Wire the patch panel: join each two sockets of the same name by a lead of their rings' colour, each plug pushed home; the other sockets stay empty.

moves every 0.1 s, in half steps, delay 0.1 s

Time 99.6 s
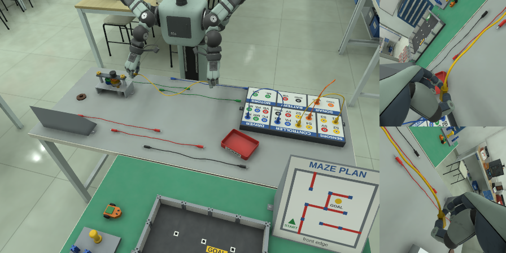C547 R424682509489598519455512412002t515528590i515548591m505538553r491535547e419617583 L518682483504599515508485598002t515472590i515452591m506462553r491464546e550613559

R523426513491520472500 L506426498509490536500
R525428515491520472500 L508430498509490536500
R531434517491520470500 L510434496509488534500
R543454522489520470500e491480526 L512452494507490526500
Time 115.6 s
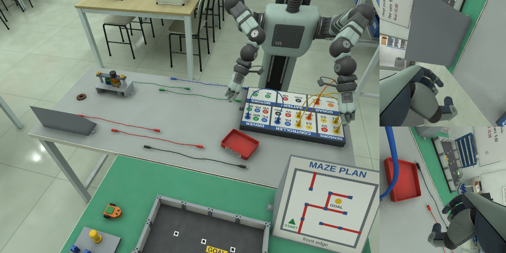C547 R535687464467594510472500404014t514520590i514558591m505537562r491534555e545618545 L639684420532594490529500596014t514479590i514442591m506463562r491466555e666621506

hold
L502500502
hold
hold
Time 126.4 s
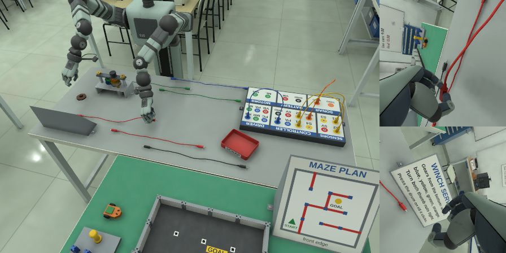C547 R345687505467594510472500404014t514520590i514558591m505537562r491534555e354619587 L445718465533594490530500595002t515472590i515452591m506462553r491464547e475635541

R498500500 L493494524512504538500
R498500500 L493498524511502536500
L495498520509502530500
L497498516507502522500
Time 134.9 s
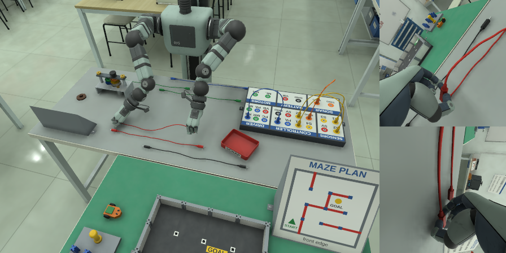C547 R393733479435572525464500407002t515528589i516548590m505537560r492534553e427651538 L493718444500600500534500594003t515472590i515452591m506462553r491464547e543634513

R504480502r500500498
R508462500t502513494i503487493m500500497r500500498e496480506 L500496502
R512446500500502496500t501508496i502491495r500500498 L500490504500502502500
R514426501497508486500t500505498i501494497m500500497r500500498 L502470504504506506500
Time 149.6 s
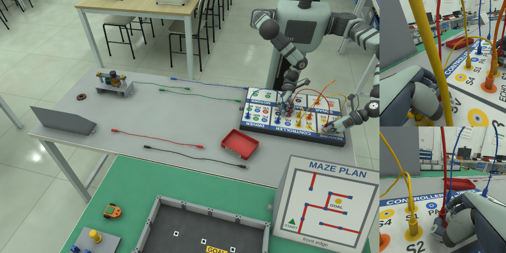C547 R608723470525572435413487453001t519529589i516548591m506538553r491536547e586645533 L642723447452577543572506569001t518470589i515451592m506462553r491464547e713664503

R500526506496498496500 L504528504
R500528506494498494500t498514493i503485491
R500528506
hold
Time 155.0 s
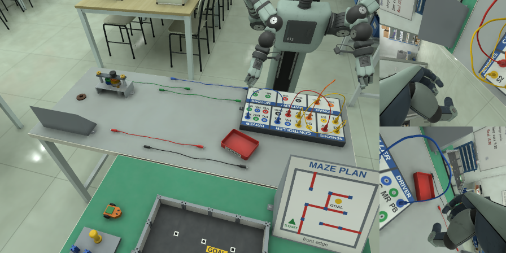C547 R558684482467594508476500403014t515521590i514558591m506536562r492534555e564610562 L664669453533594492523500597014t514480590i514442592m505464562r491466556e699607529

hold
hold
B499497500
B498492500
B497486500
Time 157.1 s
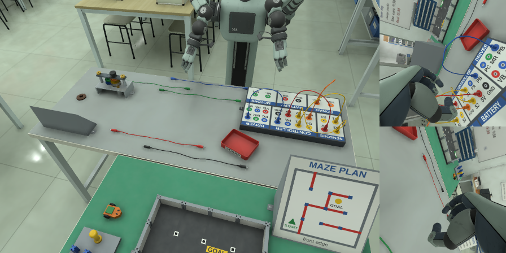C547 R484684519467594508476500403014t515521590i514558591m506536562r492534555e492610598 L589669491533594493522500597014t514480590i514442592m505464562r491466556e627607565

B485425500
B486426501
B486427501
B486428501
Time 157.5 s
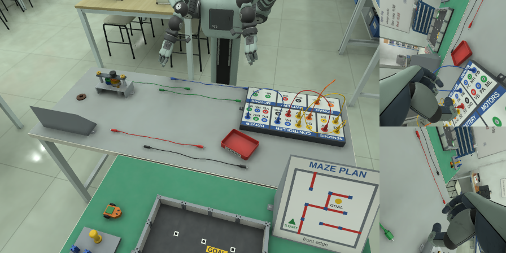C547 R455684533467594508476500403014t515521590i514558591m506536562r492534555e464610612 L561669505534594493522500598014t514480590i514442592m505464562r491466556e599607579

R502498502 B486430500
B487432500
B487434501
B488437501
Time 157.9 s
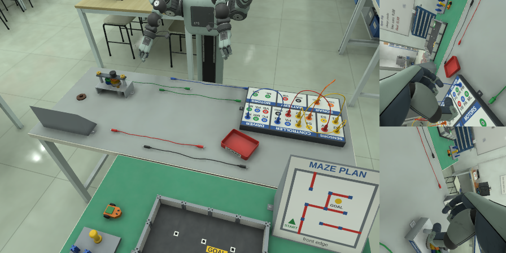C547 R428684546467594508476500403014t515521590i514558591m506536562r492534555e437610625 L534669518534594493522500598014t514480590i514442592m505464562r491466556e572607592

B488441501
B489445500
B490449500
B491453500
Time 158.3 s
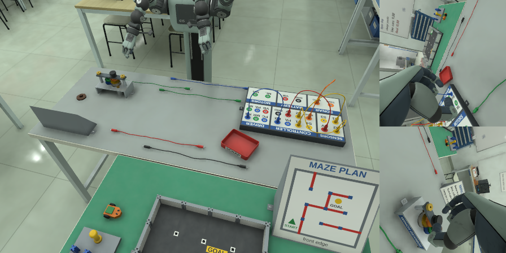C547 R404684558467594508477500403014t515521590i514558591m506536562r492534555e409610638 L510669530534594493522500598014t514480590i514442592m505464562r491466556e544607606

B492458501
B493463501
B494468500
B495474500
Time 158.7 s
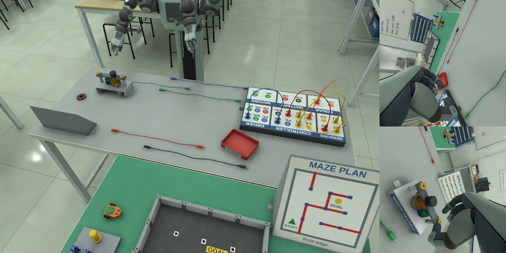C547 R391684564467594508477500403014t515521590i514558591m506536562r492534555e397610644 L496669537534594493522500598014t514480590i514442592m505464562r491466556e532607612

B496480500
B497486500
B498491500
hold
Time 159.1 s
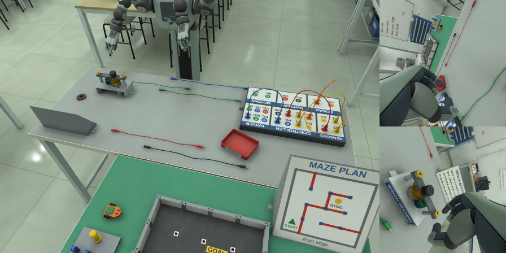C547 R383684568467594508477500403014t515521590i514558591m506536562r492534555e389610648 L489669540534594493522500598014t514480590i514442592m505464562r491466556e524607616

hold
hold
hold
hold
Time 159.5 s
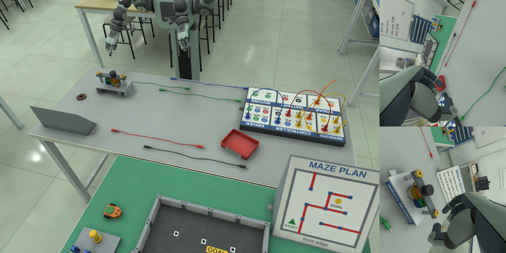C547 R384684568467594508477500403014t515521590i514558591m506536562r492534555e388610648 L489669540533594493522500598014t514480590i514442592m505464562r491466556e523607616

hold
R491510512502502508500 L488514504498500494500
R485524519503502518500 L480534503497502486500
R487546517505502524500 L480568503495504478500
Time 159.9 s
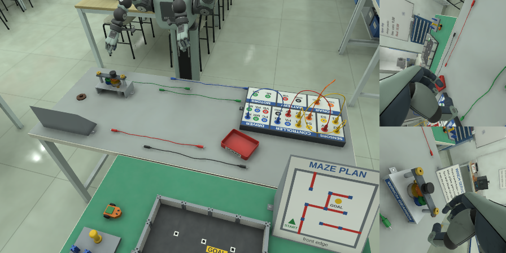C547 R382686570462592509476500403014t515521590i514558591m506536562r492534555e389610647 L487672541538592492522500598014t514480590i514442592m505464562r491466556e520607615

R492562508505504526500 L488594500493504474500
R496572506507504528500 L494610500493504472500
R498574506507504528500 L496612500493504472500
R498576506507504526500 L494610504493504472500
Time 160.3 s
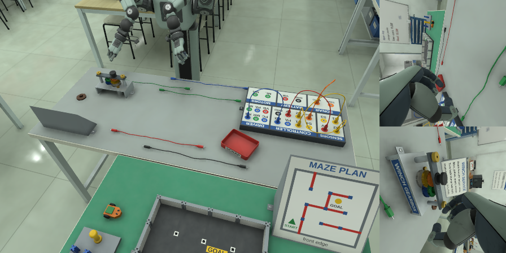C547 R380698571447584514474500403014t515521590i514558591m506536562r492534555e396614640 L486691540552584487525500597014t514480590i514442592m505464562r491466556e511612611

R498576506505504524500 L494608504493504472500e426574461
R498574506505504520500 L494600504495502478500
R500572504505502514500 L496590502495502486500
R500560504502500508500 L500570502
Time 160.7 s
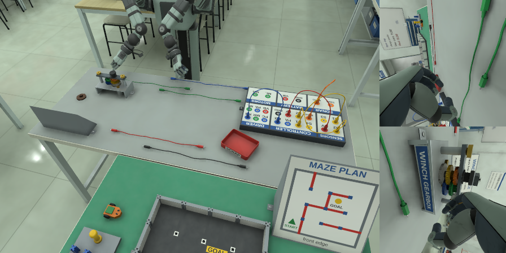C547 R379714572435574520471500404014t515521590i514558591m506536562r492534555e405625628 L485712540566573482527500596014t514480590i514442592m505464562r491466556e496626603

R500546504 L502548502
R500524504 L502524504500500500500
hold
hold
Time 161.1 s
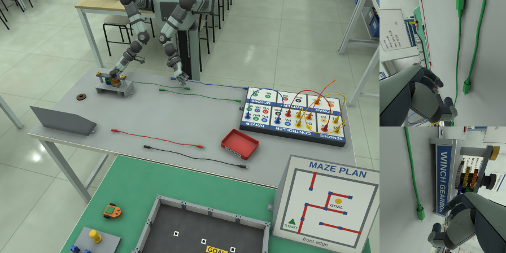C547 R379722572433572520471500404014t515521590i514558591m506536562r492534555e408633624 L485721540567572481527500596014t514480590i514442592m505464562r491466556e491634601

L500498502
R500502502 L500502500
R500516500 L502518500
R500534500 L504536500
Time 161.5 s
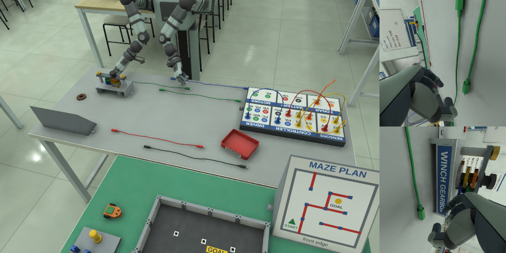C547 R379723572434572520471500404014t515521590i514558591m506536562r492534555e408634623 L485723540567572481527500596014t514480590i514442592m505464562r491466556e491636600

R500542500 L504546500
R500542502 L502546500
R502532502498500500500e496534488 L500536502
R502522504e496526492 L500524504
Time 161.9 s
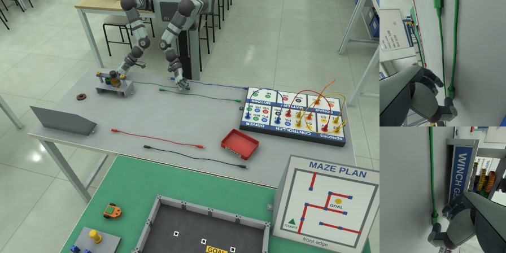C547 R379732572433572520471500404014t515521590i514558591m506536562r492534555e408641620 L486732540567572481527500596014t514480590i514442592m505464562r491466556e489642598

R500510502 L500510504
hold
hold
Rt500500501
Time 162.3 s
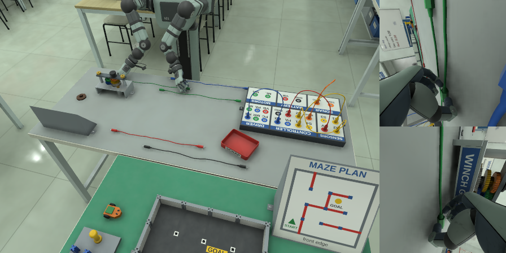C547 R379733572433572520471499404014t514521590i514558591m506536562r492534555e408642620 L486733540567572481527500596014t514480590i514442591m505464562r491466556e489644598

Ri500500501
Rt500499501
Rt501501501i500499501 Lt500499500i500502500
Rt501505500i500496500 Lt501496500i501505500
Ri501495500
Ri501495500 Lt501496500i501505500
Ri501495500 L502502502i500505500
Ri500495500 Li500505500
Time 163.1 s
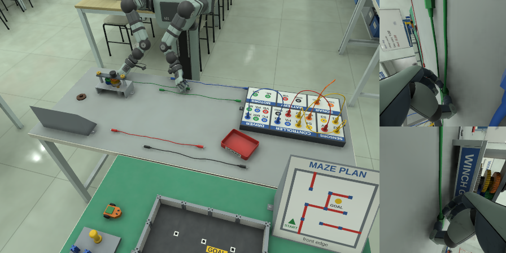C547 R379733572433572519471499404007t514525590i515554592m506536562r492534555e408642620 L486733540567572481527501596008t514476590i515446591m505464562r491466556e489644598

R500502504t500502500i500495500 Lt500498500i500505500
Rt500502500i500495500 Lt500498500i500505500
Rt500499500i500499500 Lt500497500
Rt501504498i501494497m500500499r500500499 Lt500499499i500502499r500500499
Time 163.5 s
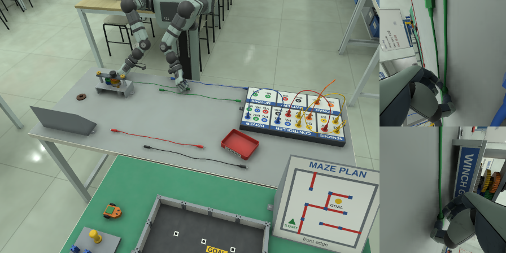C547 R379733572433572519471499404004t514526590i515550592m506536562r492534555e408642620 L486733540567572480527501596004t514474590i515450592m505464562r491466556e489644598

Rt502511494i503489493m500500497r500500497 Lt501493496i502508495m500499498r500500498
Rt502516491i503485490 Lt502487493i503514492m501500497r500500497
R502500504i501486492m500500497 L500500504t502485492i503515491
R506496504t502516493m500500497r500500498 L498492504t502484493i503515492m500500497r500500498
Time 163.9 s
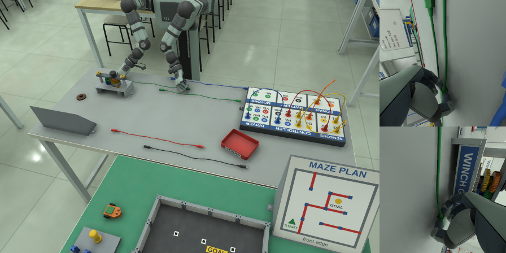C547 R378733572433572519471499404002t514528589i519548590m506536560r492534553e408642620 L486733540567572481527501596002t515472589i516451590m505463560r491466554e489644598

R504484502t503515493i501486492r500500498 L496482504r500500498
R508462500t503513494i501487493m500500497r500500498 L492462502t502487494i503513493m500500497r500500498
R512444502500502496500t502508496i500491495r500500498 L490444502502500504500t501492496i502509495r500500498
R518428501497504486500t502505498i501494497m500500497r500500498 L492428500505498516500t500495497i501507496m500500497r500500498
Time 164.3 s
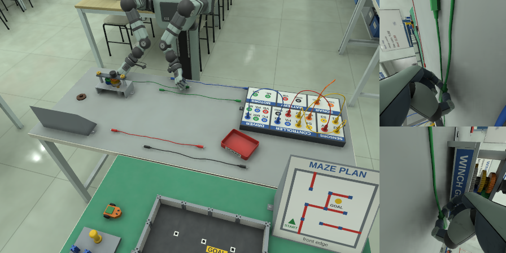C547 R380730572433572520471500404001t515529589i516548591m506537557r492534551e408639621 L485730540567572481527500596001t515471590i515452591m505464557r492466552e489641599

R522420501495504476500t501505498r500501498 L496418494509496526500r500500498e564436505
R524420503495506470500m500500498r500501498 L498418490511496532500t500494497r500499498
R524424503495506468500t500506497m500501498 L500424488513496533500m500499499r500499498
R522428503495508466500 L500430488513494535500
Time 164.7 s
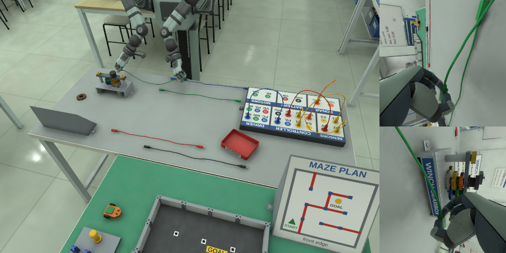C547 R384714572445582519468501405002t516528590i516548591m506537554r492535548e403625628 L483715539555582487525499597002t515472590i515452591m505464554r492466549e500628601

R520430503493508466500t500508497i501492497r500501499 L499428486511494536500
R518430503493508466500 L499428486511494536500m500499499r500499499
R520430503493508468500 L502428488511494536500
R520430503491508468500e460480540 L502428488511494536500
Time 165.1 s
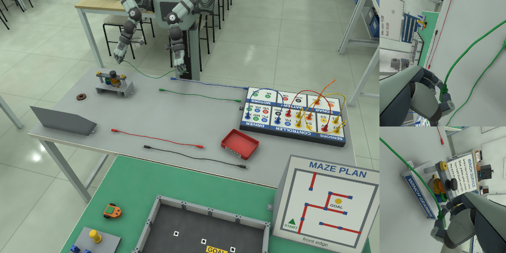C547 R390698572471594516463505407002t515528590i516548592m506538553r492536547e393613641 L482699536530595498522495597002t515472590i515452591m505462553r491464547e518619604

R520430503491508468500 L502430488511492536500
R520430503491508466500 L500430488509492536500
R520430503491510468500 L500430488509492536500
R524432505491510468500 L501432486509492536500
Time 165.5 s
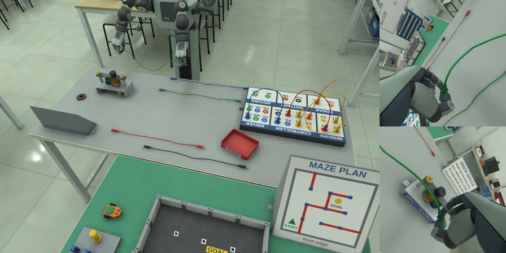C547 R395686572491599511460507409002t515528590i516548592m506538553r492536547e387611648 L481686533508600506519492598003t515472590i515452591m505462553r491464547e526617606

R530438505491510466500 L501438482509492536500
R544458504489510466500 L499458472509492532500
R560480506489510466500 L496480462507494528500
R572496505489510466500 L496494456505494526500
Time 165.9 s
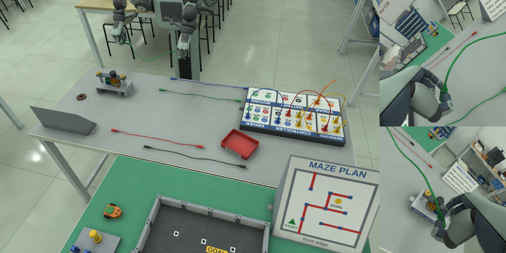C547 R402673572515599503455510411002t515528590i516548592m506538553r492536547e381609655 L481674529482598513515489598003t515472590i515452591m505462553r491464547e531618606

R574500505487510467500 L496498454505494524500
R562500505489508472500 L496500462505494520500
R544500506493506480500 L497498476503496516500
R522500505496504490500 L500498490
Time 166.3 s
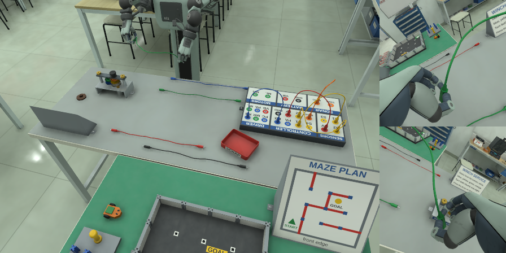C547 R418673572538592492451513414002t515528590i516548592m506538553r492536547e378611655 L479673519464592517513487598003t515472590i515452591m505462553r491464547e528625601

R508498504
hold
hold
hold
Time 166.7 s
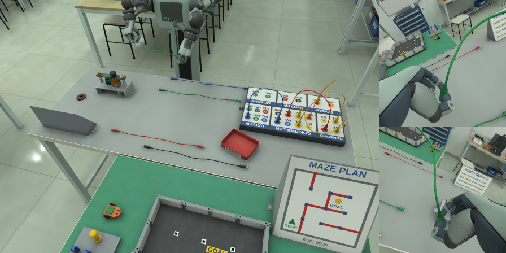C547 R421673572540591490450513414002t515528590i516548592m506538553r492536547e378611655 L479673518462591517513487598003t515472590i515452591m505462553r491464547e528626600

hold
hold
B500502500
B501507500
B502514499
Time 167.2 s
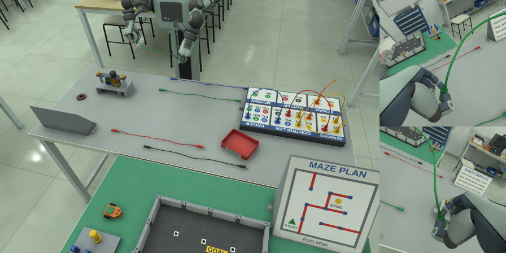C547 R421673572540591490450513414002t515528590i516548592m506538553r492536547e378611655 L479673518462591517513487598003t515472590i515452591m505462553r491464547e528626600

B502523499
Rt502508496 B503532499
B504540499
B505546498
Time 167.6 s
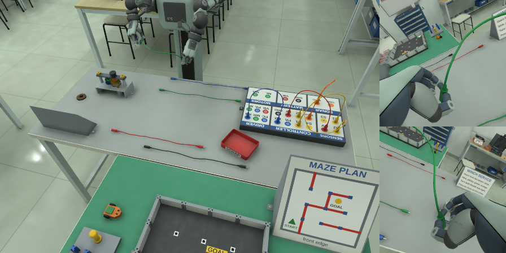C547 R430673568541591490450513414002t515528590i516548592m506538553r492536547e390611650 L488673514462591517513487598003t515472590i515452591m505462553r491464547e540626595

B505552498
B505557498
B506561498
B507564498
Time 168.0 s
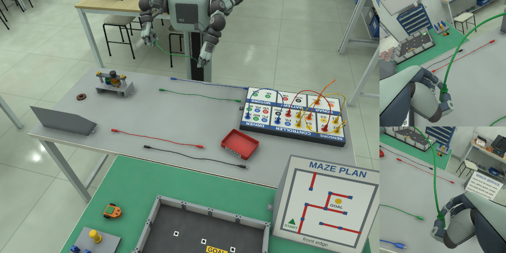C547 R450673560540591490450513415002t516528590i516547592m506538553r492536547e412611643 L508673506463591517514487598003t515472590i515452591m505462553r491464547e562626587

B507568497
L502500500 B507569497
B507569497
B507568498
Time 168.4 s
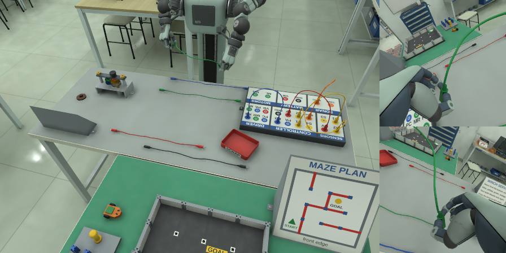C547 R473673552540591490449513415002t516528590i516547592m506538553r492536547e432611635 L530673497462591517514487598003t515472590i515452591m505462553r491464547e581626579

B506567498
B506564498
B506560498
B506555498
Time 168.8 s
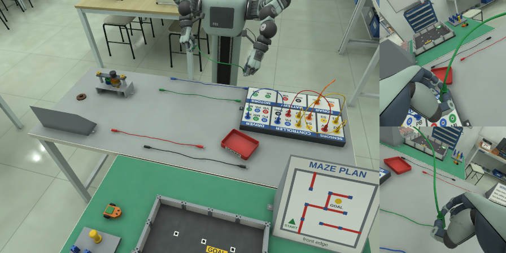C547 R499673542540591490449513415002t516528590i516547592m506538553r492536547e458611626 L556673486462591517515487598003t515472590i515452591m505462553r491464547e607626568

B505550498
B504543498
B504536498
B503529499
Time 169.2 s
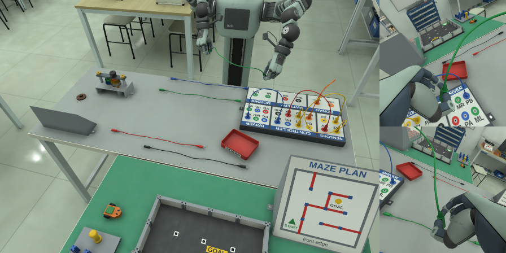C547 R520673533540591489448513416002t516528590i516547592m506538553r492536547e481611617 L577673478462591518516487598003t515472590i515452591m505462553r491464547e629626558

B502521499
B501512500
hold
hold
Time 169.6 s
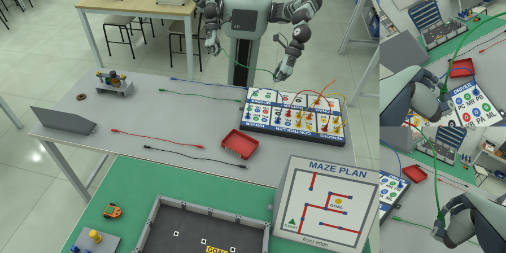C547 R527673530540591489448513416002t516528590i516547592m506538553r492536547e486611615 L584673475462591518516487598003t515472590i515452591m505462553r491464547e635626556

hold
hold
hold
hold
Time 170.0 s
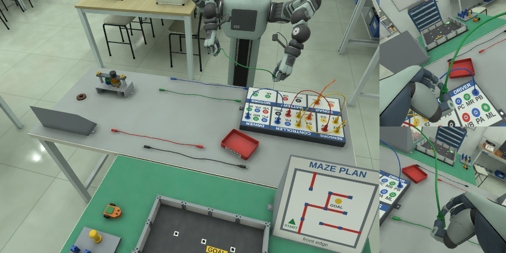C547 R526673531540591489448513416002t516528590i516547592m506538553r492536547e486611615 L583673475463591518516487598003t515472590i515452591m505462553r491464547e635626556

hold
hold
R504474502498502496500 L498474504500498506500
R516452497494506492500 L496452502500496512500
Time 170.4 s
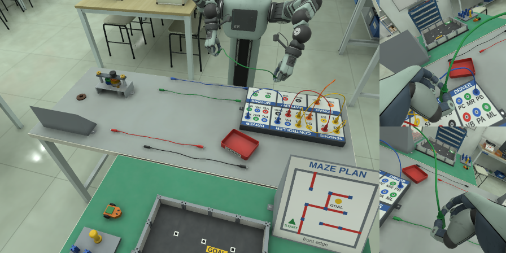C547 R527673530540591489448513416002t516528590i516547592m506538553r492536547e486611615 L583673475462591518516487598003t515472590i515452591m505462553r491464547e635626556

R544448490490508488500 L488448496501494516500
R573460479489510486500 L478464493501494516500
R591478470489510486500 L474480489501496514500
R599494468487510487500 L473492487500496510500
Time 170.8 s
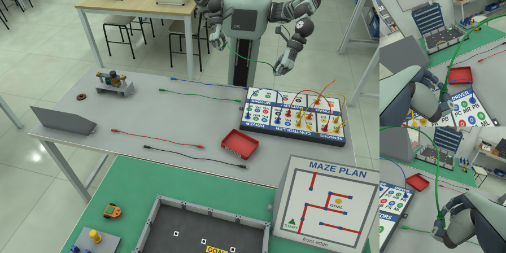C547 R535664528546587481444512418002t516528590i516547592m506538553r492536547e491608614 L580664474453587517513488598003t515472590i515452591m505462553r491464547e633625556

R599500468487510487500t501510495i501491494 L473498487498496510500
R597500472487510485500t501509496i501492495 L472500489498496510500
R597500472487510485500 L472508491498496512500
R595508472487510487500i500493496 L472518491501496514500
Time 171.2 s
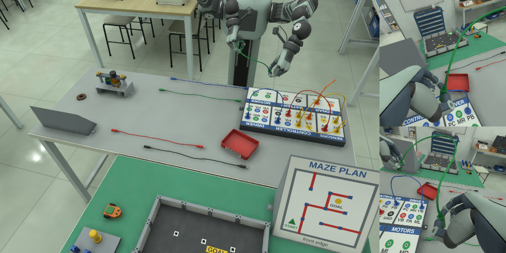C547 R558663519553579469439511422002t516528590i517547591m506538553r492536547e508608603 L574663470445582515511489599003t515472590i515452591m505462553r491464547e629629554

R583532475485512487500i500492495 L478540491501494516500
R567560479483512485500i500493496e546542450 L482558493499494520500
R542584488483510485500 L488576496499492524500
R520598497485510485500 L494588500499492526500
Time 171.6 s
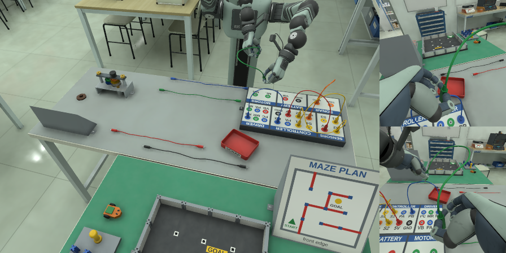C547 R573669513557571458434509425002t516528590i515547591m506538553r492536547e517613596 L569671468437576514509490599003t515472590i515452591m505462553r491464547e633634551

R506602502485510487500 L496598504497492526500
R502602502486510489500 L498602504497492526500t501492497i502508496
R502602502486508495500 L498602504493492524500
R502602502486506499500 L498602502491494520500
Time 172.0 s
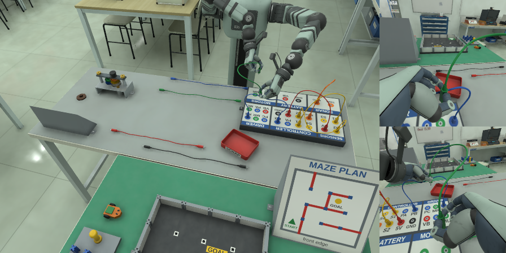C547 R576690511560561447430508429002t516528590i515547591m506538553r492536547e521624587 L568691468423563509505492600002t515472590i515452591m505462553r491464547e645649549

R502590504486502505500 L498592502487496513500
R500574504486502509500e523566471 L498576502484498505500
R498554502488502508500e507562476 L498554504486500501500
R498538502492500506500e501546484 L498536504490500500500
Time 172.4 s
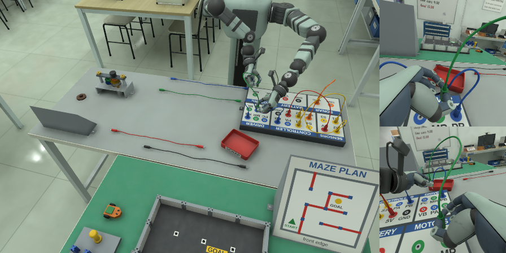C547 R577711511556556439428498431002t516528590i515547591m506538553r492536547e527640579 L568712467417555500502502600002t515472590i517452591m505462553r491464547e648665548

R496518502 L498518504
R498504504
hold
hold
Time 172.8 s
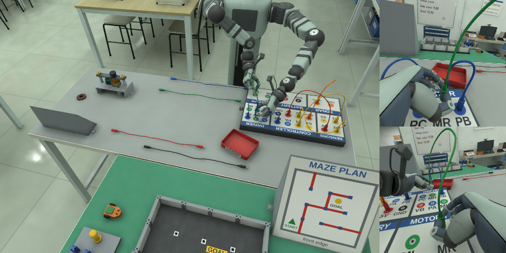C547 R577714511555556438428495431002t516528590i515547591m506538553r492536547e528643578 L568715467417555499502505600002t515472590i517452591m505462553r491464547e648667548

hold
hold
L498496502
R496496502
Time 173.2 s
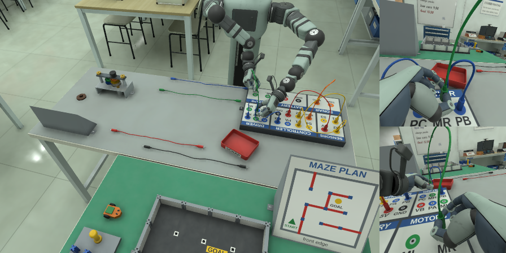C547 R577714511555556438428495431002t516528590i515547591m506538553r492536547e528643578 L568715467417555499502505600002t515472590i517452591m505462553r491464547e648667548

hold
Rt500508496
hold
hold
